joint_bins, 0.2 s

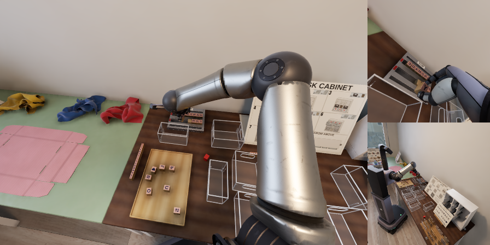R joints 129 25 31 100 79 58 -68, 565 -181 116, 2 -2 -100, 75 -66 3, 10, tips 13 23 104, 14 52 105, 5 38 53, -9 36 47. Torso joints 702. Base. Head -20 49. Camera 124 -28 612, 62 -22 -76, -34 -94 0

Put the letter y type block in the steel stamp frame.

107 129 125 105 118 102 109 0 128 128 128 128 128 128 128 128 128 128 128 128 128 128 128 128 128 128
